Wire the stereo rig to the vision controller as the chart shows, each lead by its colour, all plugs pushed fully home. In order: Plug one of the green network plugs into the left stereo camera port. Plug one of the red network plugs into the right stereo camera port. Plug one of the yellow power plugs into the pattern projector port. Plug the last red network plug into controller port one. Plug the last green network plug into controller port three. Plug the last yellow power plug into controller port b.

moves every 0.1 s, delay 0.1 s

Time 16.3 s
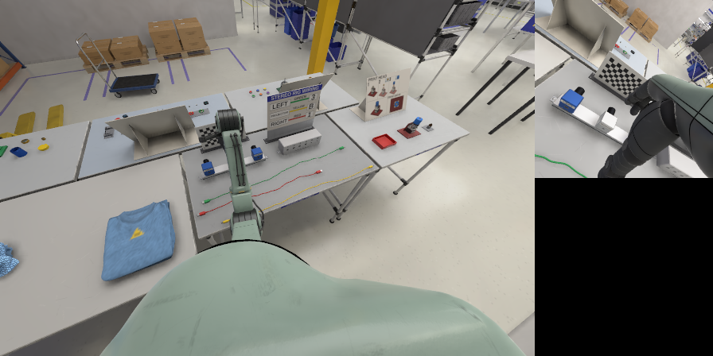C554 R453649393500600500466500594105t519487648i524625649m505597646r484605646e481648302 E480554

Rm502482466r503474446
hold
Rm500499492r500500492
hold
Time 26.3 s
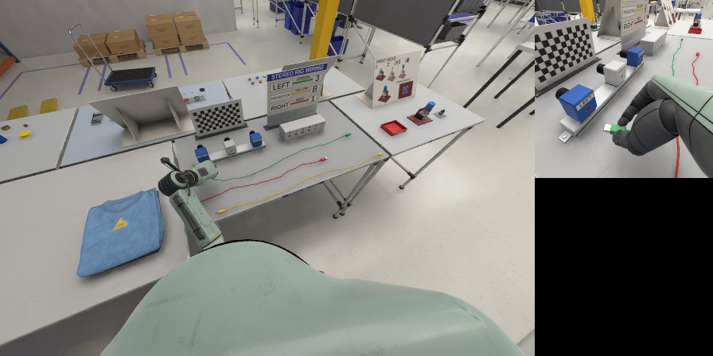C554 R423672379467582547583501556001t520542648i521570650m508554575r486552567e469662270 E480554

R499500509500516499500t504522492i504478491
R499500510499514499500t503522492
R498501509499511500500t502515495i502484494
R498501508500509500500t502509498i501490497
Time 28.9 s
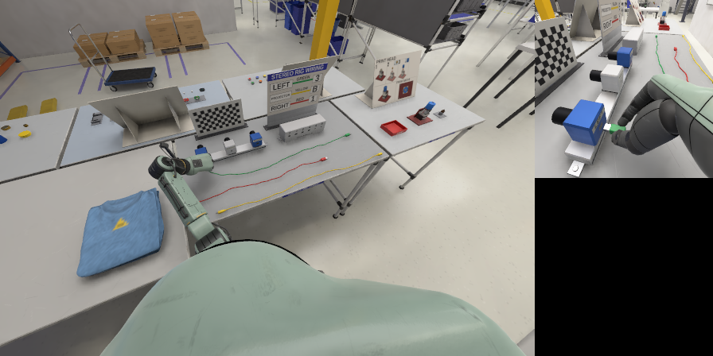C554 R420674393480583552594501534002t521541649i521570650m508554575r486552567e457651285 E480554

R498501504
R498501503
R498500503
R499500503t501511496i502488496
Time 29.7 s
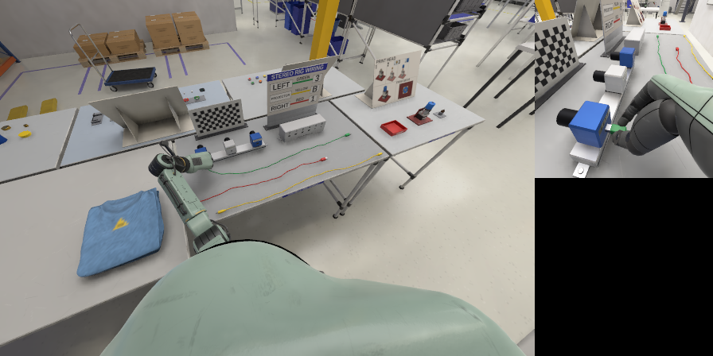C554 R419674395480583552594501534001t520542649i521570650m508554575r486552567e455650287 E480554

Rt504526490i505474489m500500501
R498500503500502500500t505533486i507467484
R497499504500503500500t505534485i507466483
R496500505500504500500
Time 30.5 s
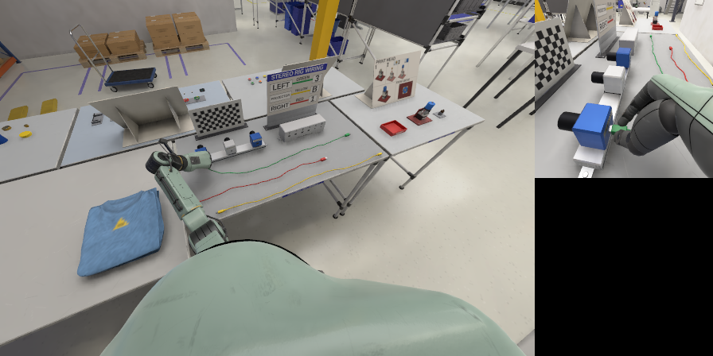C554 R418674398484583554596501527000t518543648i521570650m508554576r486552567e452647291 E480554

R494502510501501501500t507534485
hold
R496502507
hold
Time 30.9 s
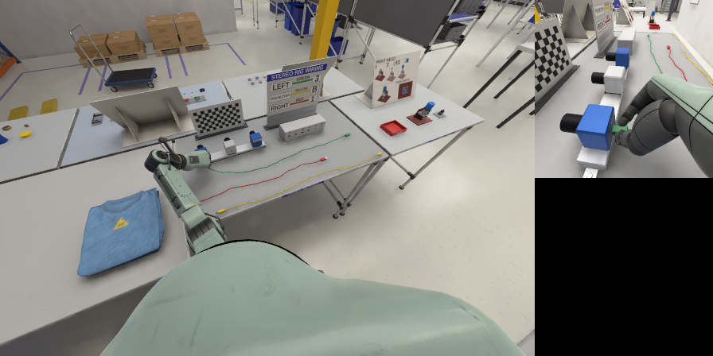C554 R417674399485583554597501524000t516544648i521570650m508554576r486552567e451645292 E480554

hold
R498502504t506526490i505474489
R499501501500499500500t502509497i502491497
R500501500t500499500i500501500
R500501500
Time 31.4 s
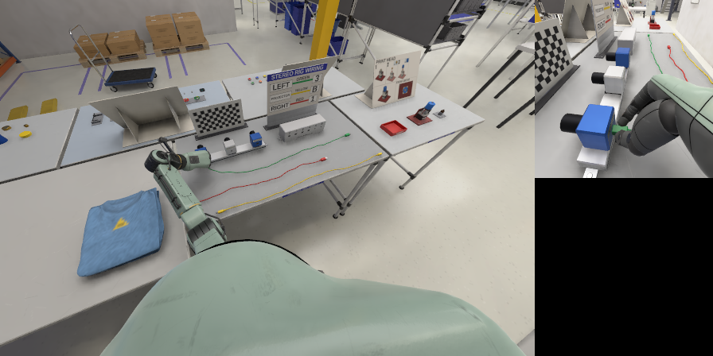C554 R418674398485583554597501525000t516544648i521571650m508554576r486552567e451645291 E480554

R501500499t500499500
Ri500500499
Rt500498500i500502500
Rt501493500i499507500m500499503r500498503
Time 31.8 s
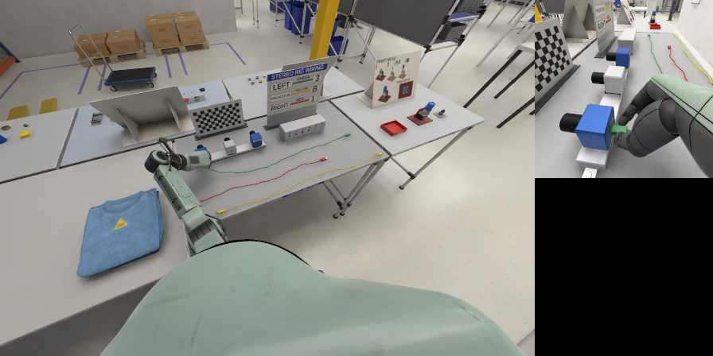C554 R418674397485583554597501525003t516541648i521573650m508554576r486552567e452646291 E480554

R501497498t502490500i498508500m500499504r500497507
R502494495t502493501i499505500m500499508r500497508
R503491490t502497501i500501500m499500506r500499507
R505489486m499501505r500500505
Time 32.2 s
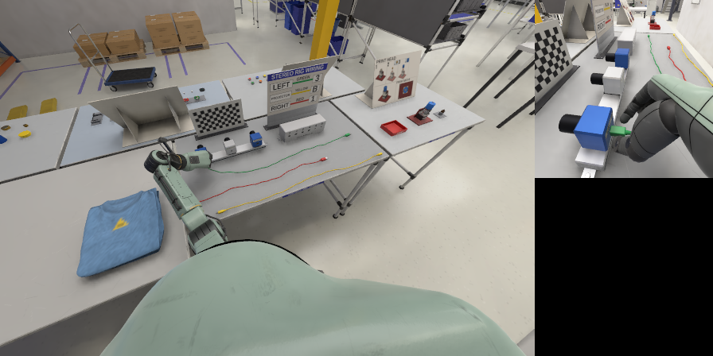C554 R418672396485583554597502525015t518532648i520581650m509553583r487548575e452647289 E480554

R506488483500495500500t501501500m500500503
R507489481500490500500m500500503r500500502
R508493479500486500500
R508494480500483500500m500500502
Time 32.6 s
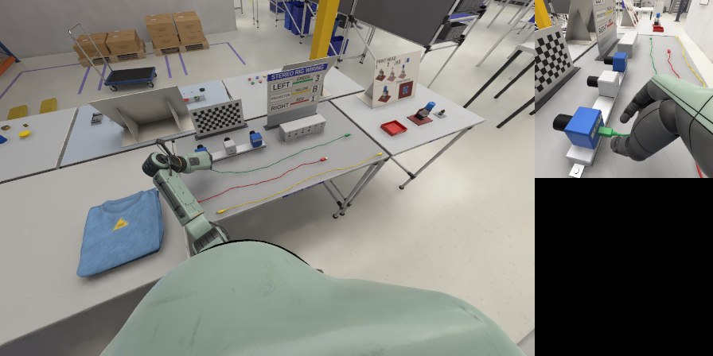C554 R421667389480583553595502532015t519532649i521580650m508553587r486549579e456652284 E480554

R507496481500482500500m500500502
R506497483500482500500
R506498484501482500500m500500501
R506499484501482500500
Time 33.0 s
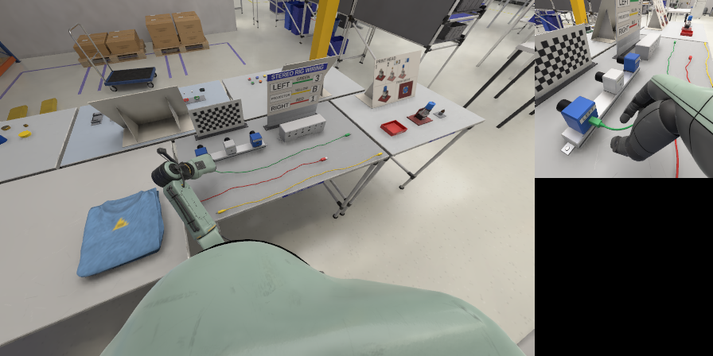C554 R423665380467583546583502556015t519533649i521580650m508553589r486549579e466660274 E480554

R506500485500482500500
R505500486500482500500
R505500486500482500500
R505501486500482500500
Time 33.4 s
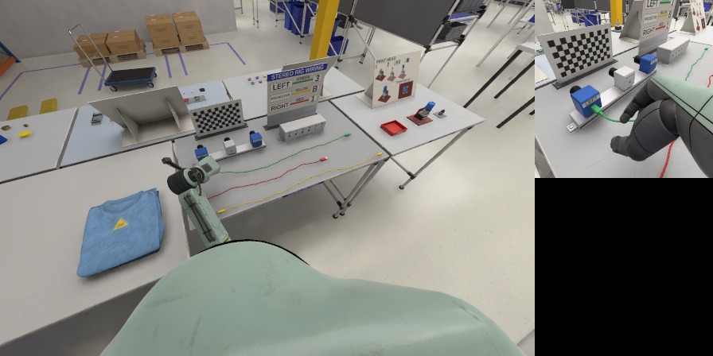C554 R425665373456583535564501577014t519533649i521580650m508553589r486549579e475665267 E480554

R505501486500482501500
R504501486500482501500
R504502487500482501500
R504503487500482500500
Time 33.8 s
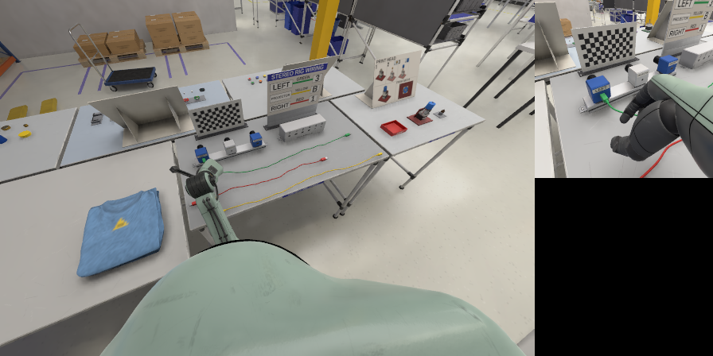C554 R426665366448582522540501592014t519533649i521580650m508553589r486549579e482667261 E480554

R504503486501482500500
R504503486500482501500
R505504485500482501500
R505506485500482500500
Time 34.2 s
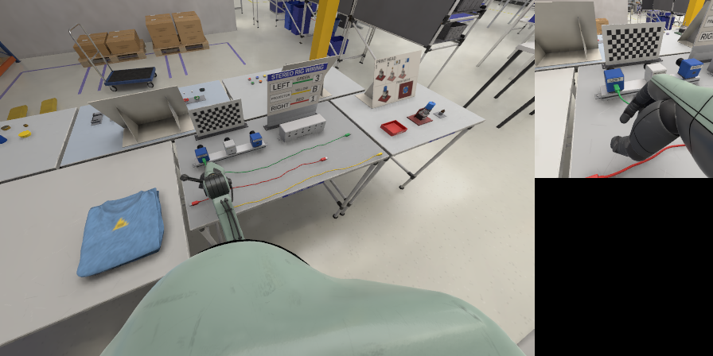C554 R428667360444582507513500599014t519533649i521580650m508553589r486549579e487668257 E480554

R504507484500482500500
R503508484500482501500
R503510485500484501500
R503511487499487500500
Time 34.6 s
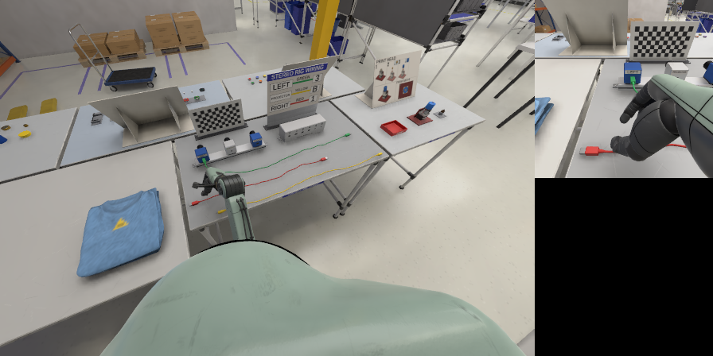C554 R429670352443582492485500599014t519533649i521580650m508553589r486549579e490669255 E480554

R502511492499491500500
R501509496500494500500
R500505498500497500500
hold
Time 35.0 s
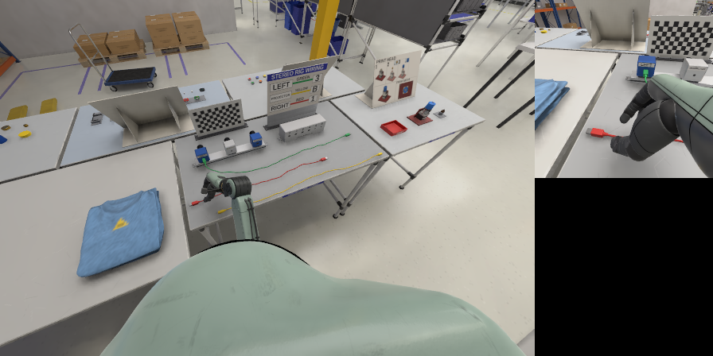C554 R430674347445582483471500596014t519533649i521580650m508553589r486549579e491669254 E480554

hold
R493502500500499500500
R485505500
R477509499499498499500
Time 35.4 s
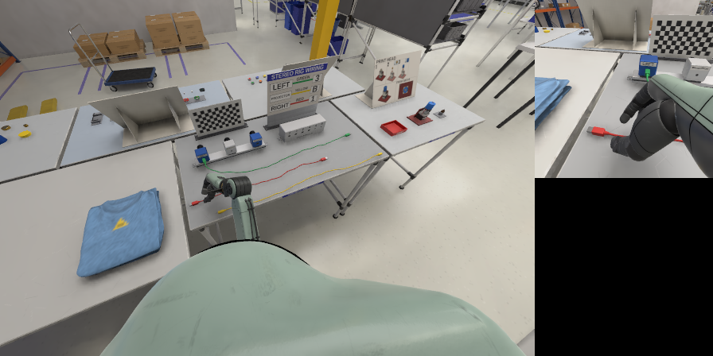C554 R429675347445582483469500595014t519533649i521580650m508553589r486549579e491669254 E480554

R473513498498497499500
R477517498499497500500
R485518499
R492516499
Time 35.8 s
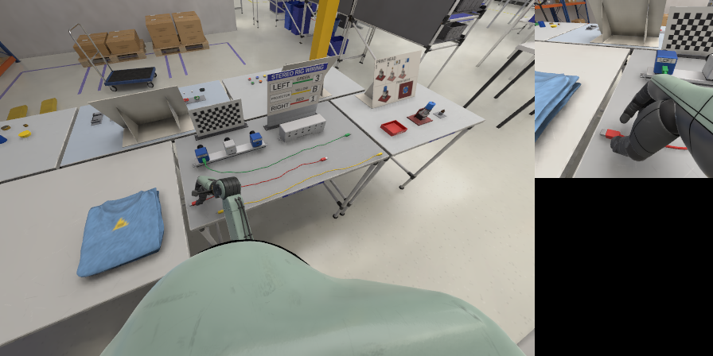C554 R419681346447582479465502594014t519533649i521580650m508553589r486549579e489669256 E480554

R496514499
R498510499
R499506500
R500503500
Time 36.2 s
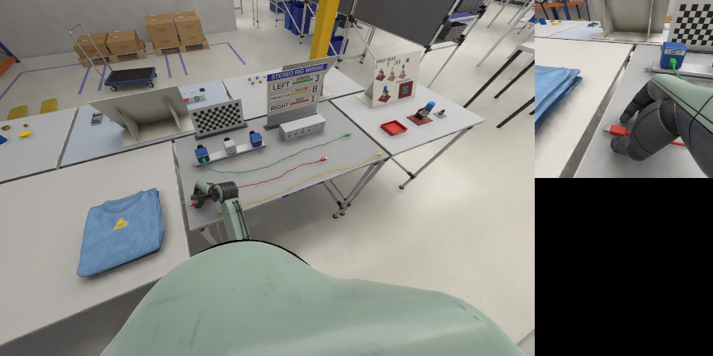C554 R416687346447582479465502594014t519533649i521580650m508553589r486549579e489669254 E480554

hold
Rt499502500i500499500
Rt499505500i500496500
hold
Rt499506500i500495500
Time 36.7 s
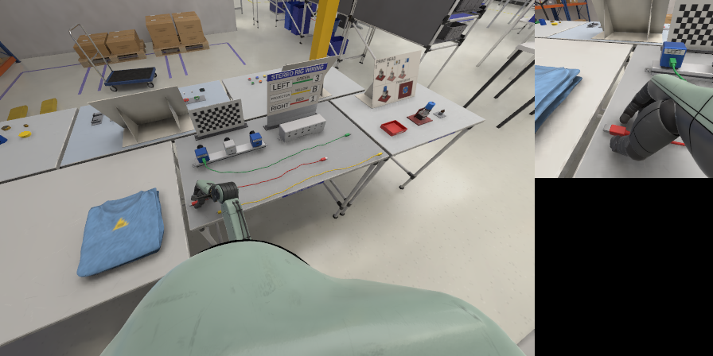C554 R416687346447582479465502594012t521534649i521578650m508553589r486549579e489669254 E480554

Rt499506499i501495500
Rt499506499i501495500
Rt498506499i500495500
Ri500495500
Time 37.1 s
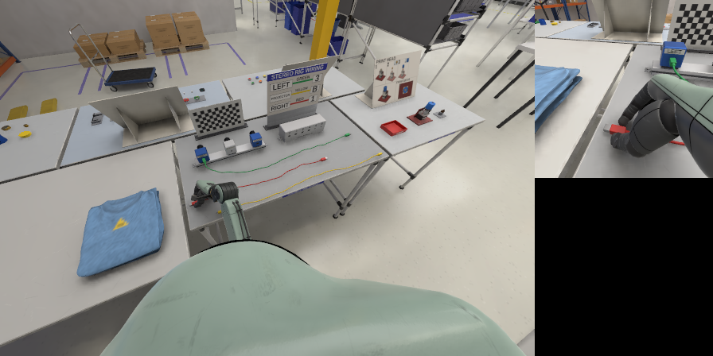C554 R416687346446582479465502594005t521538649i522573650m508553589r486549579e489669254 E480554

Rt498500500i500499500
Rt499508498i501492497m500500499r500500499
Rt501516495i503484494m500500496r500500496
Rt501522492i504478491
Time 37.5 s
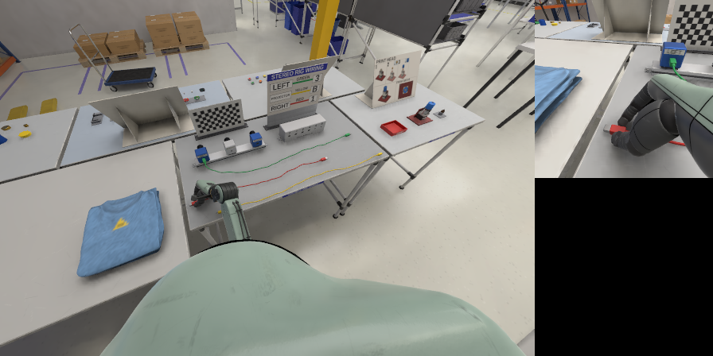C554 R416687346446582479465501594003t521540649i521571650m508553589r486549579e489669254 E480554

Rt501522492i504480492m500500496r500500496
Rt501522492i504479492m500500496r500500497
Rm500500496r500500497
Rm500500496r500501497
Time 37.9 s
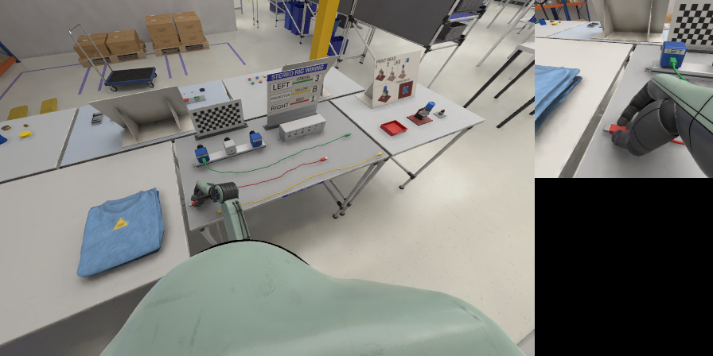C554 R416687346446582479465502594001t522542648i524569650m508553584r487549574e489669254 E480554

hold
R500500501m500500497r500501497
R501493502m500500497r500501497
R503485505t501518494i500481493m500500497r500501497
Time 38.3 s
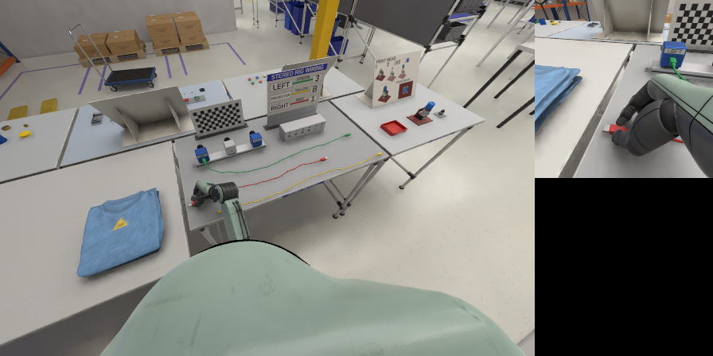C554 R416687346447582479465502594000t521542648i525569650m508553579r486550571e489669254 E480554

R510477509500503500500t502511497i499488496m500501497r500501498
R517473513500507500500t503508498i499490497r500501498
R523475517500511500500t503510497i501489496r500501499
R527480520500514500500t503513496i502487495
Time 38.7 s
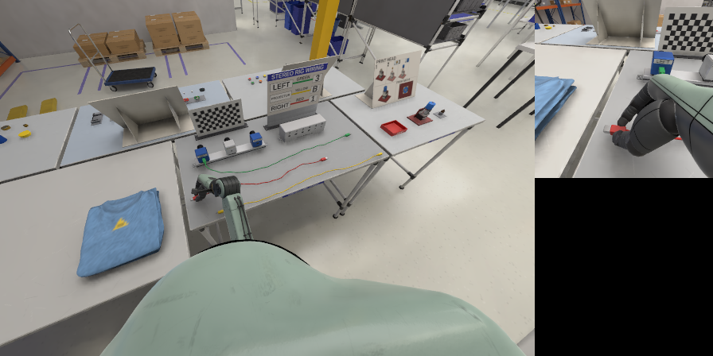C554 R421678350445582482470501596002t521541648i522570650m508554576r486551567e489668258 E480554

R529485520499515500500t502515495i503485494
R528488519500516499500t502518494i503483494
R526490517500516499500t502520493i503481493
R525492516500516500500t502522492i503479491
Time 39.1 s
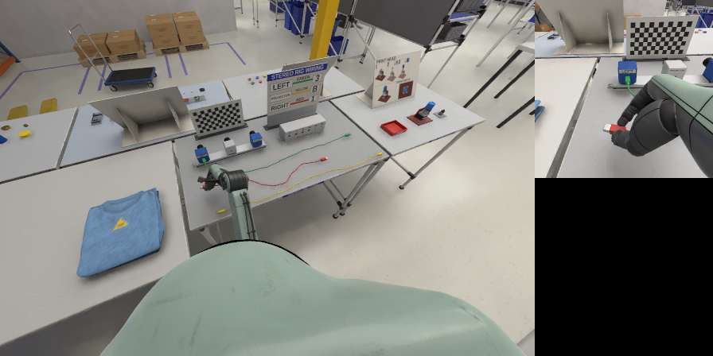C554 R433671359443582494493502600001t522541648i522570650m508554575r486552567e489668259 E480554

R525494516500517500500i503478491
R524495516500517499500
R523496516500517499500
R523496516500517500500
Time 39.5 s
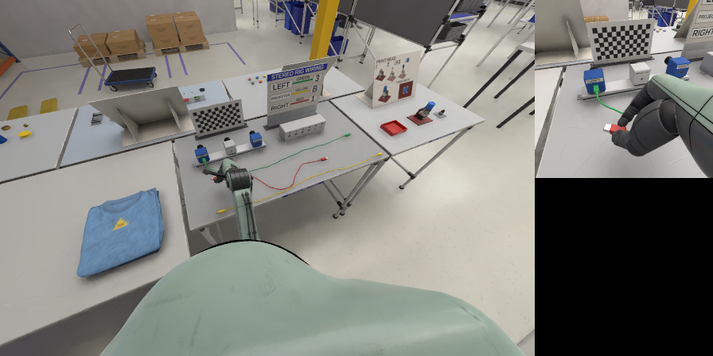C554 R444668367443582509518502598001t521542648i522569650m508554575r486552567e490668260 E480554

R522497516500517500500
R522497516501517499500t502518494i503482493
R521498516501517499500t502520493i503480492
R521499516500517499500t503521493i504479492
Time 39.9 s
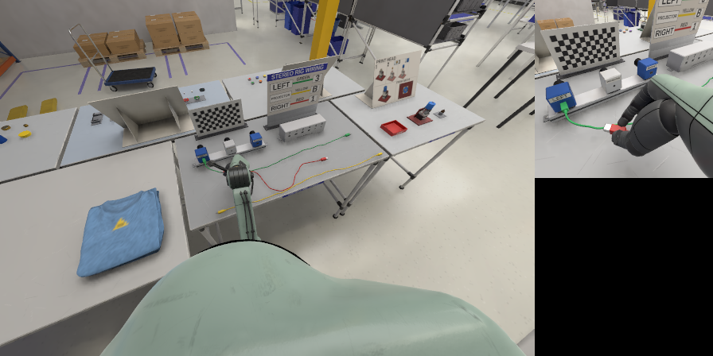C554 R454666375447582523543502590001t521542648i522569650m508554575r486552567e490668261 E480554

R521500516500518499500
R521500517500518500500
R521500517500517500500
R522501518500517499500t502519493i502480492
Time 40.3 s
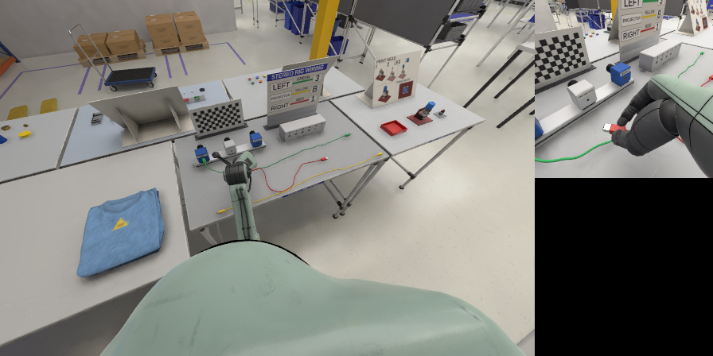C554 R464665383455582536565502576001t522542648i523570650m508554575r486552567e489667265 E480554

R522501519500517499500t502521492i503478491
R522502519500517499500i503478491
R522502521500517500500
R523503523500517500500
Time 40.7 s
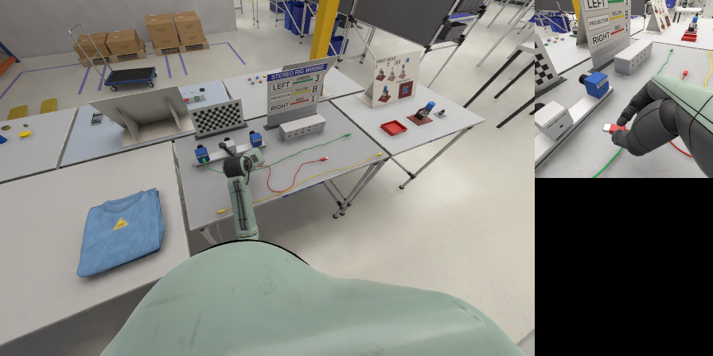C554 R475666391466582546582502557001t522542648i523570650m508554575r486552567e487665272 E480554

R524504525500516499500
R523506527500515499500
R521507527500514500500
R517508526500511500500
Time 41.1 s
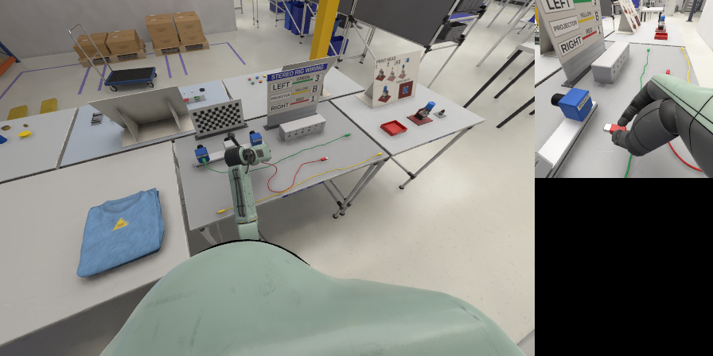C554 R486668403478582553594502535001t522542648i522570650m508554575r486552567e486661282 E480554

R511508524500507499500
R506508520
R502507514500501500500
R499505509
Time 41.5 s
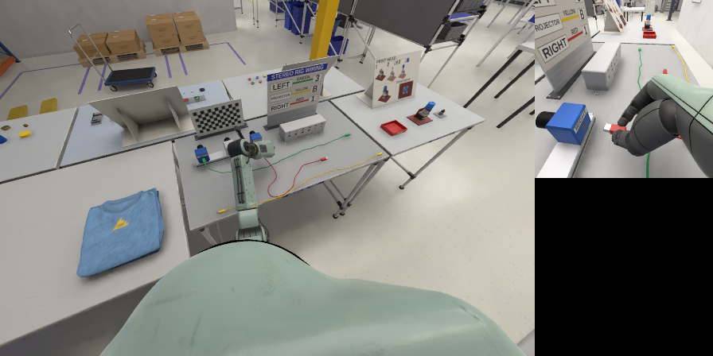C554 R492671413484582555597502524001t522542648i522570650m508554575r486552567e485656291 E480554

Rt502518494i503481493
R499500501t501511497i502488496
Rt501508498i501490497
hold
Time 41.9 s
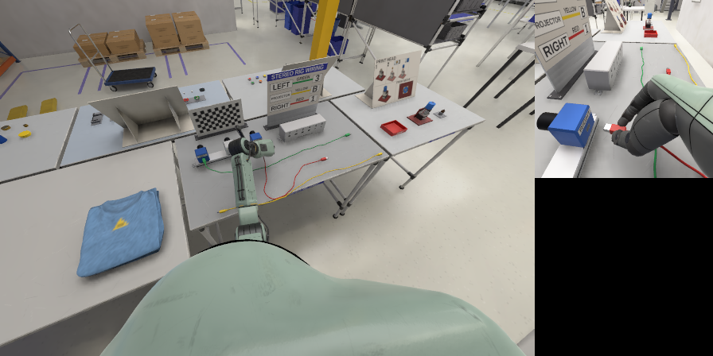C554 R491673416484582555597502524001t522542648i521570650m508554575r486552567e485655293 E480554

hold
R499500503500498500500t501510497
R499501506500496500500
R499501508500495500500
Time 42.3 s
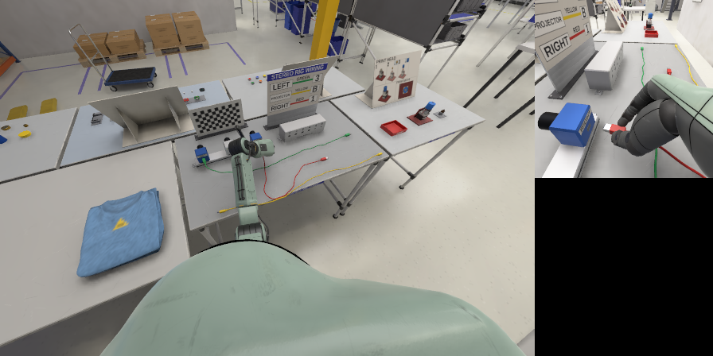C554 R491673416484582555597502525002t522541649i521570650m508554575r486552567e485655293 E480554

R498502509499494499500
R497502508499494499500
R498501507500495500500
R498500506
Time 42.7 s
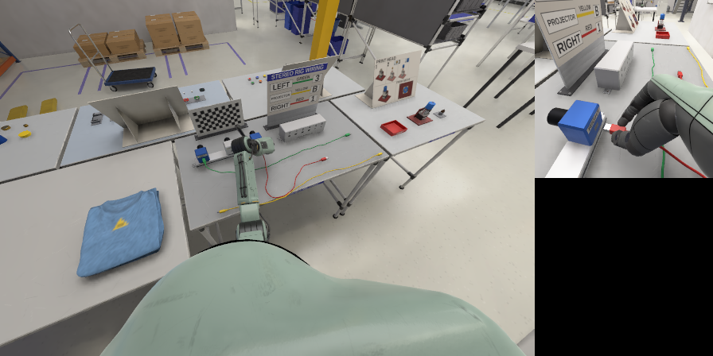C554 R490674420480583552594502533002t522541649i521570650m508554575r486552567e486654295 E480554

R498499506
R497499506
R498500505
R499501503
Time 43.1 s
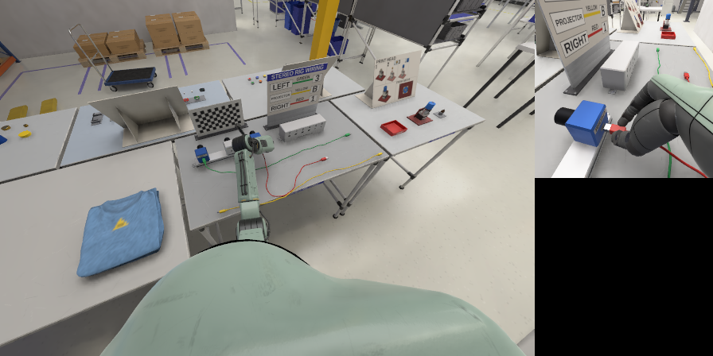C554 R489674423478582552593502535002t522541649i521570650m508554575r486552567e486652297 E480554

R499500503
R499500503
R498500503
Rt501512497i502488496
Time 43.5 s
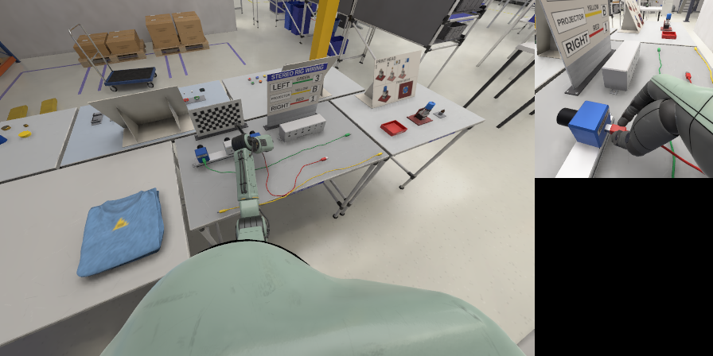C554 R488674424478583552594502535002t521541648i521570650m508554575r486552567e485652298 E480554

R499501502t502514496i503485495
Rt502516495i503483494
Rt503518494i503481493
Rt503520493i503479492
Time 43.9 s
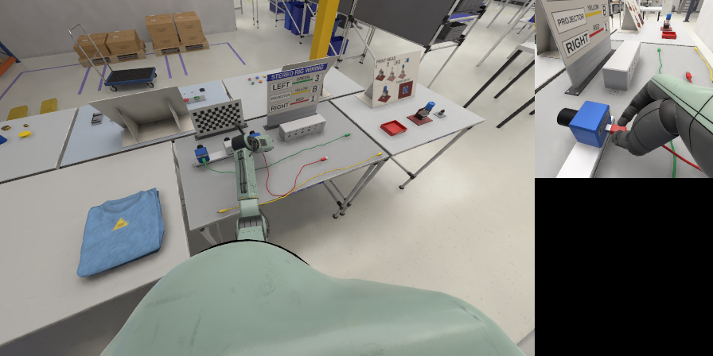C554 R488674424479583552594502535001t521542648i522570650m508554575r486552567e485651298 E480554

Rt504525490i505474489m500500501
R498500502500501500500t505532486i507467484
R496500504500503500500t505533485i507466483
R495500505500503500500t505533485i507465483
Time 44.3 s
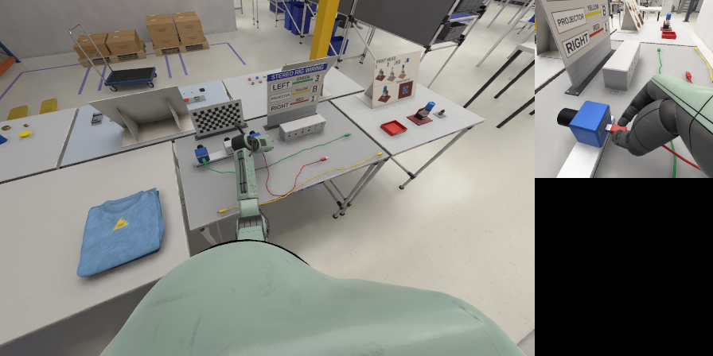C554 R488674425479583553594502534000t520543648i521570650m508554576r486552567e485651299 E480554

R494501507500503500500
R494502508500503500500
R494501508500503500500
R494502509500502500500
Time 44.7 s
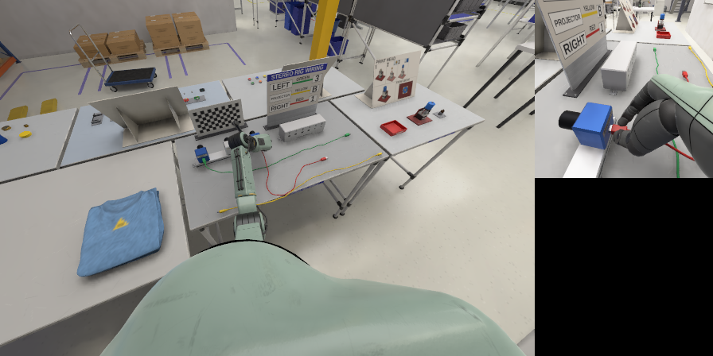C554 R487674426482583553596502530000t519544648i521570650m508554576r486552567e483649301 E480554

R494503510500501501500
R494503509
Rt506532486
hold
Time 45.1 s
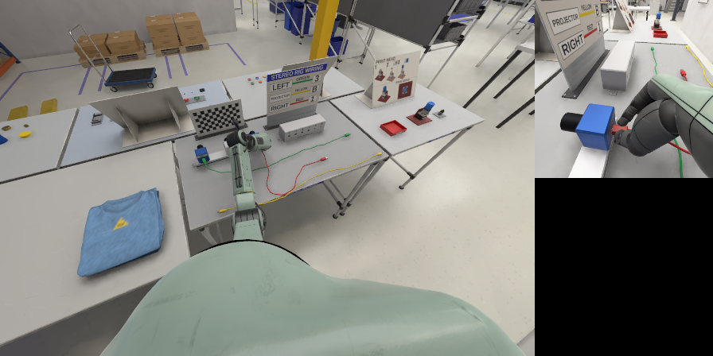C554 R487674428483583553596502527000t518544647i521571650m508554576r486552567e482648304 E480554

hold
R497502504t503517494i503481493
R499502501t501500500i500499500
R500501500t500499500i500501500
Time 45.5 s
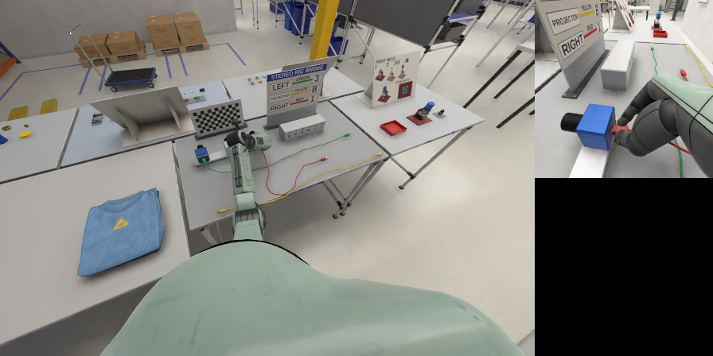C554 R487674428483583554596502527000t517544647i521571650m508554576r486552567e482648303 E480554

R501501499
Rt501500500
R501500499t501499500i500500499
Rt500495500i499504500r500500501
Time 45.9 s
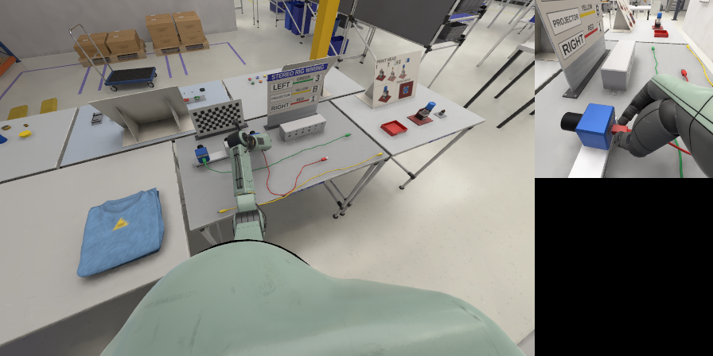C554 R487674427483583554596503527003t517542648i521573651m508554576r486552567e483648302 E480554

R500500499t501490500i499508499m500501504r500498506
R500497497m500499508
R501494495t502496501i500503500m500496507r500499506
R501492490m500499507r500499506
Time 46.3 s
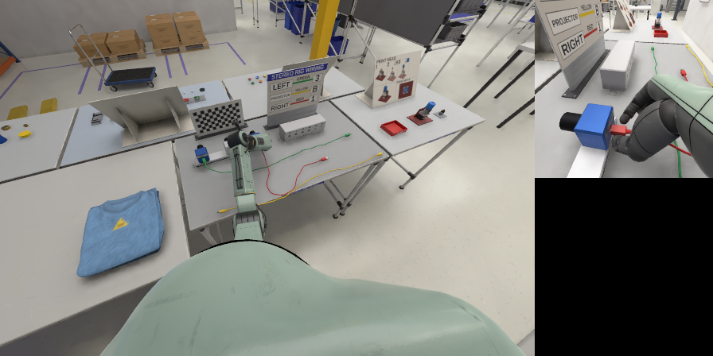C554 R487673426483583554596503527014t518533648i520580650m508554580r486550572e483649301 E480554

R501490484m500500506r500499506
R499489476500499499500
R496489468499497499500
R494490464498492499500r500500501
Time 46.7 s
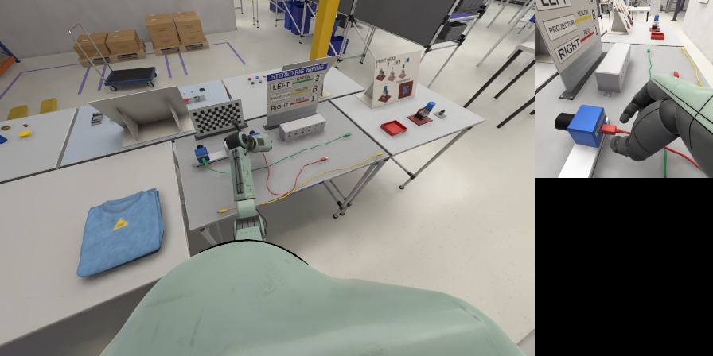C554 R488669419483583554596502528014t519533649i521580650m508552589r487549579e484652296 E480554

R493493463497487499500
R493495465496484499500
R493497467496484498500
R493498470496484498500
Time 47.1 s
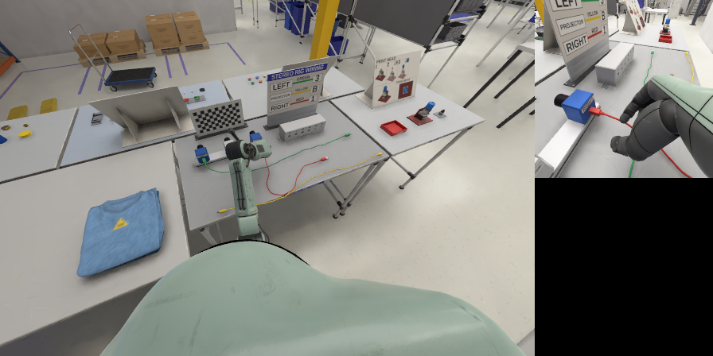C554 R484665403476585547590502544014t519533649i521580650m508552589r487549580e486659284 E480554

R493499472496483498500
R493499473496482498500
R493500473497483497500
R493500475497483497500
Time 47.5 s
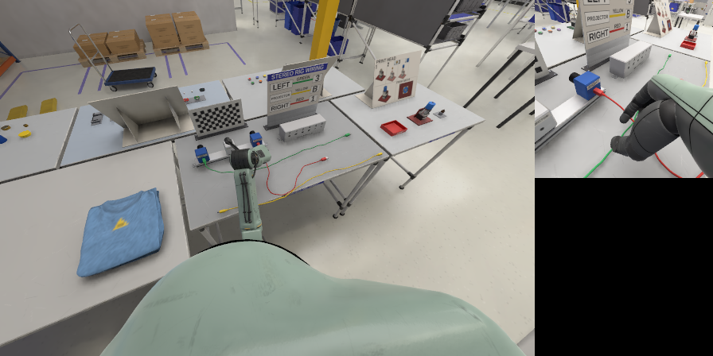C554 R481665389469588535576501565014t519533649i521580650m508552589r487549580e489664275 E480554

R492501475497483497500
R492501476497483497500
R493501476497483497500
R493501476498483497500
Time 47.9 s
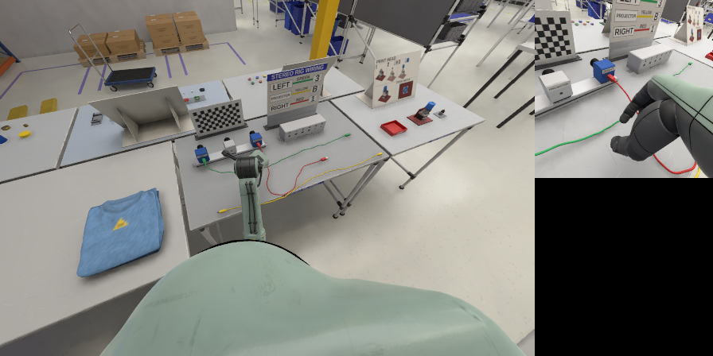C554 R478665378466591523557500582014t519533649i521580650m508552589r487549580e491666268 E480554

R493502476498483497500
R492502476498483497500
R491502476498483496500
R491503475499483496500
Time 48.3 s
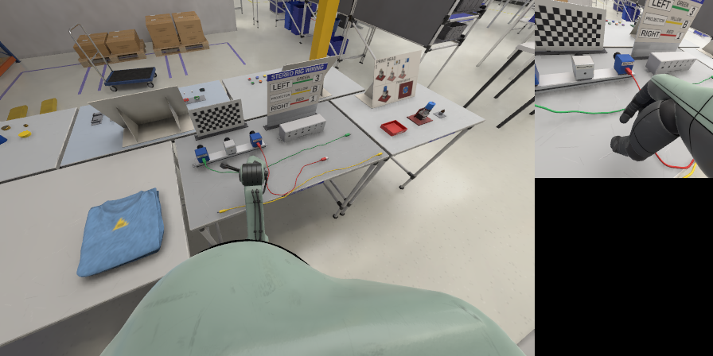C554 R474666366466593512534500594014t519533649i521580650m508552589r487549580e492668262 E480554

R491503474499483497500
R491504473499484497500
R491505472499484496500
R489506470499484496500
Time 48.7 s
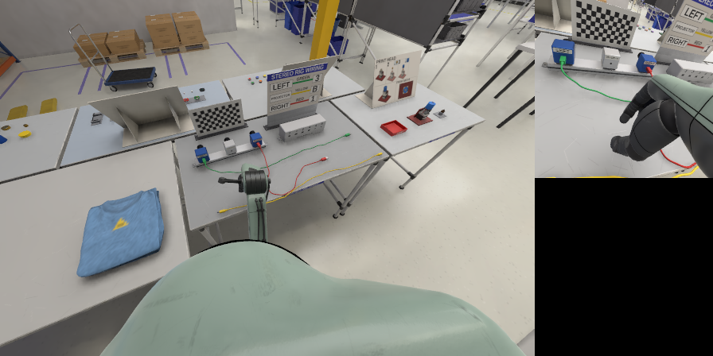C554 R470668354470595503510500600014t519533649i521580650m508552589r487549580e493669256 E480554

R489507469500484497500
R490509471500486497500
R491510474500489498500
R493510482500492499500
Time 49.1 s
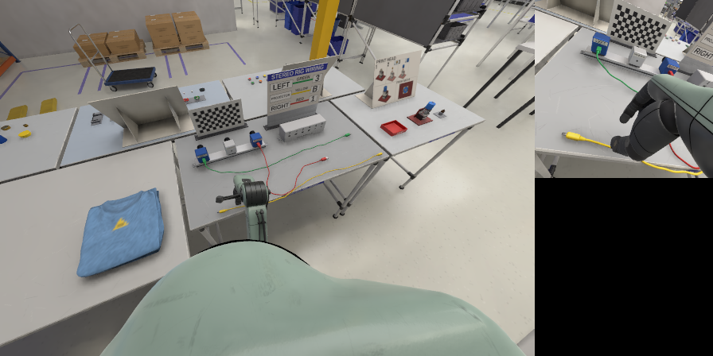C554 R466671341476597497486500599014t519533649i521580650m508552589r487549580e494670246 E480554

R496510490500495499500
R499506496
R500502499
hold
